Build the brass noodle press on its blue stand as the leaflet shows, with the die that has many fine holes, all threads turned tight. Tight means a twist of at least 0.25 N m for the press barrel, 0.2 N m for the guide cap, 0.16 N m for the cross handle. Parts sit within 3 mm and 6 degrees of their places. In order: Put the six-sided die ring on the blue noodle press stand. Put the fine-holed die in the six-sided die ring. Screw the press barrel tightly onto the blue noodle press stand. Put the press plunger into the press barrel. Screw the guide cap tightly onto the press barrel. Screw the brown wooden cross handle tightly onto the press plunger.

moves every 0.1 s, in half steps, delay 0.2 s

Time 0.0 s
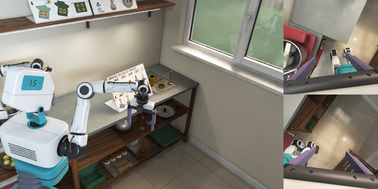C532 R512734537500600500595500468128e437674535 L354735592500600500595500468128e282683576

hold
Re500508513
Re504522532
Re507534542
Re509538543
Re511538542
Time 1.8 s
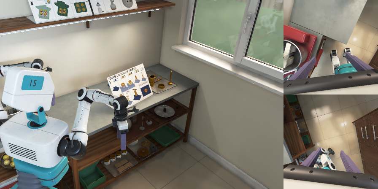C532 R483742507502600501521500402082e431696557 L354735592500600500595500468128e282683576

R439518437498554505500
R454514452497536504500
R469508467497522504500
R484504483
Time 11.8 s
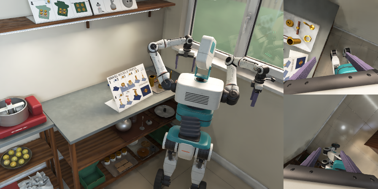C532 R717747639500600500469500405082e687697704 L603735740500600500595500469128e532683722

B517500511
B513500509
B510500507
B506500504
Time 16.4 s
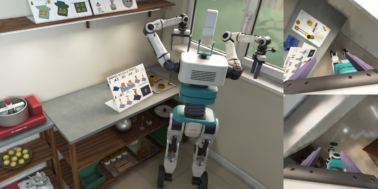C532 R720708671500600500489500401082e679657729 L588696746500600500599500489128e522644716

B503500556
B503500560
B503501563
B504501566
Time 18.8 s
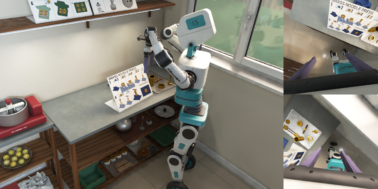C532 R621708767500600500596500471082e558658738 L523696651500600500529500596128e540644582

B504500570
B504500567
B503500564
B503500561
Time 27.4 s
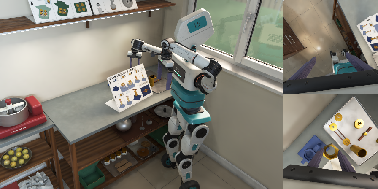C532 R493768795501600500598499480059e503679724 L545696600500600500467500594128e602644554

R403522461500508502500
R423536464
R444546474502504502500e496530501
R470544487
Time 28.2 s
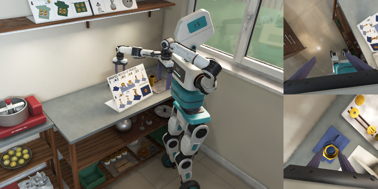C532 R463782784500600501596500471059e501693722 L545696601500600500467500594128e602644554

hold
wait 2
R502500500
R502500500498500500500
R502502500
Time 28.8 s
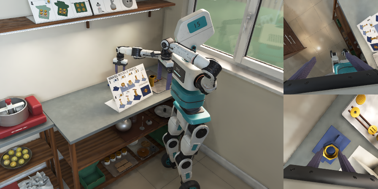C532 R463782784500600500596500471059e501694722 L545696601500600500467500594128e602644554

R502504500
R502504500
R500504500
R500504500
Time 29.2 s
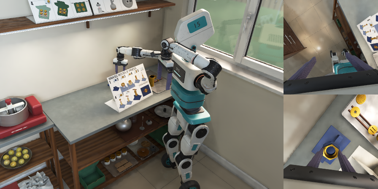C532 R464783784500600500596500471059e501694723 L545696601500600500467500594128e602644554

R500504500
R500506500
R500508500
R500510500
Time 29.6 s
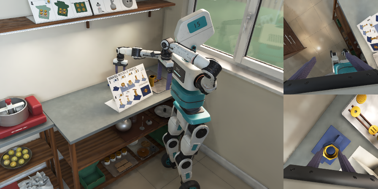C532 R464784784500600500596500471059e501695723 L545696601500600500467500594128e602644554

R500508500
R500498500
hold
hold
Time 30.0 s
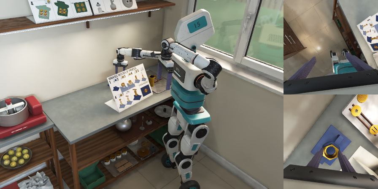C532 R464786784500600500596500471059e501696723 L545696600500600500467500594128e602644554

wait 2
R500500500
R500502500
R500506500
R500508500502500502500
hold
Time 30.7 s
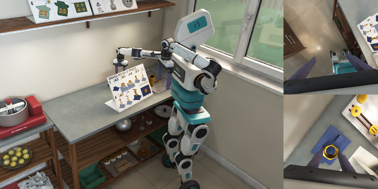C532 R464785784500600500596500471059e501695723 L545696600500600500467500594128e602644554

R500504500500500500500
hold
hold
hold
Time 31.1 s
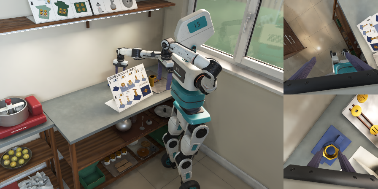C532 R464786784500600500596500471059e501696723 L546696600500600500467500594128e602644554

R500500500500500500500
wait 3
R500500500500500500517
hold
hold
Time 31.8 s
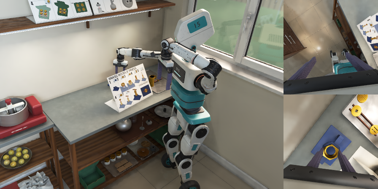C532 R464786784500600500596500471059e501696723 L545696600500600500467500594128e602644554

hold
R500496500
R500480500
R503462505
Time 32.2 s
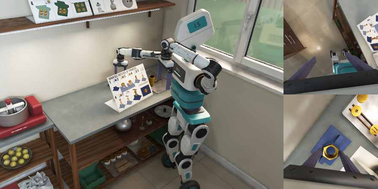C532 R464786784500600500596500471076e501696723 L545696600500600500467500594128e602644554

R512444514500496500500
R526444527500492500485
R544468548500486500500e506470525
R558498567500478500500
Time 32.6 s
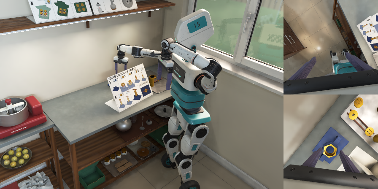C532 R465776786500600500596500473076e501692722 L545696600500600500467500594128e602644554

R562518574500472500500
R564526576500468500500
R566526576500466500500
R566526576500464500500e517508568
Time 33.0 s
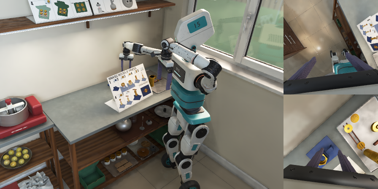C532 R478776800499600500600500491061e502688731 L545696601500600500467500594128e602644554

R566526576502462500500e520506570
R566526576502462500500
R566526574502464500500
R564526574500468500500
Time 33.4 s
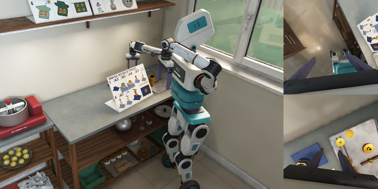C532 R492782818499600499598501519061e506691746 L545696601500600500467500594128e602644554

R564526576500472500500
R561530571502476500500e543520566
R547540555502482500500
R530548536502490500500
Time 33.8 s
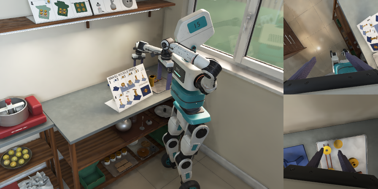C532 R507788834500600499591501541061e513696762 L545696601500600500467500594128e602644554

R513542517
R503530505
R500514500
R500504500
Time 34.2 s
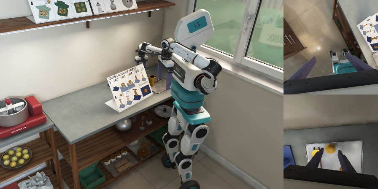C532 R512797841500600499588501547061e520702771 L545696601500600500467500594128e602644554

hold
hold
R498514500
R496528499500500498500
R498532502
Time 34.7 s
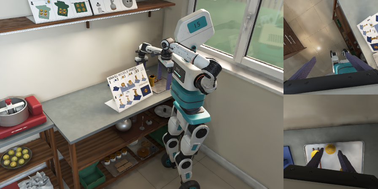C532 R512799841499600500588501547061e521703772 L545696600500600500467500594128e602644554

R498526500
R500514500
R500504500
hold
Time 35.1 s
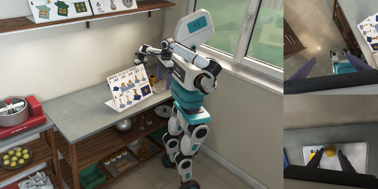C532 R512805841501600500588500547061e522707773 L545696601500600500467500594128e602644554

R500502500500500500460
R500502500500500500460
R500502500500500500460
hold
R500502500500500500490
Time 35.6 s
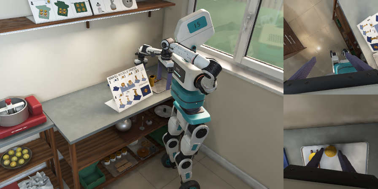C532 R512805841500600500588500547052e522708773 L545696600500600500467500594128e602644554

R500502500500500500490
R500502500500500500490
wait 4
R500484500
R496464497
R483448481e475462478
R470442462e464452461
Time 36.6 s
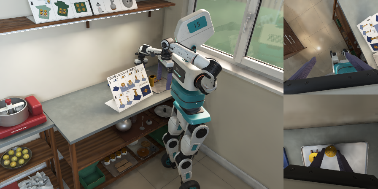C532 R512804841500600500588500547049e521707772 L545696601500600500467500594128e602644554

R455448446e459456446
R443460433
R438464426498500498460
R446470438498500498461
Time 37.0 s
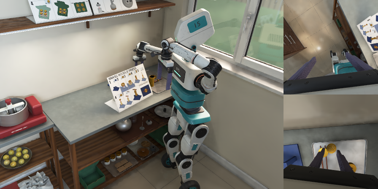C532 R506792833500600500588500547045e514697764 L545696600500600500467500594128e602644554

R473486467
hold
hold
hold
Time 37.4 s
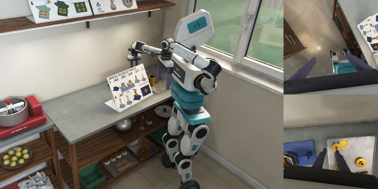C532 R495786821501600500588499547039e508693752 L545696600500600500467500594128e602645554

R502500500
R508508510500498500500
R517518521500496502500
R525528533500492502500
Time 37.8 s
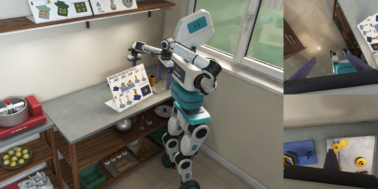C532 R495786821501600500588499547000e508693752 L545696600500600500467500594128e602645554

R532534540500488500500
R536536541500488500500
R534536540502488500500
R530538538502488500500
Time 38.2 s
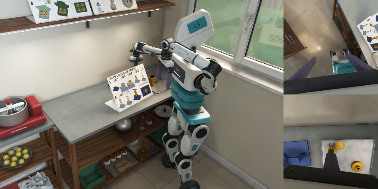C532 R501792828500600499585500552000e511697759 L545696600500600500467500594128e602645554

R525538531500492500500
R515534519
R505528507
R500518500
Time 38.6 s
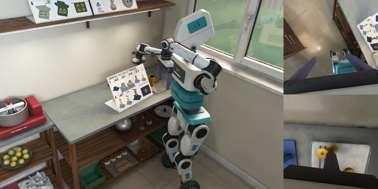C532 R507800836501600500581500559000e517704767 L545696600500600500467500594128e602645554

R502508500
R504502501e502494502
R510502504e504492503
R519502507500500500500
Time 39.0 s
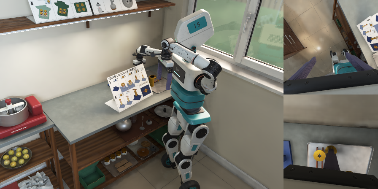C532 R508804837500600500581500559000e518707769 L545696600500600500467500594128e602645554

R525504508
R525504508
R525502510
R525502510
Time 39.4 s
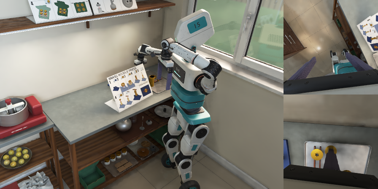C532 R511804838500600500581500559000e519706770 L545696600500600500467500594128e602644554

R521504508
R513504504
R508502503
R506498503
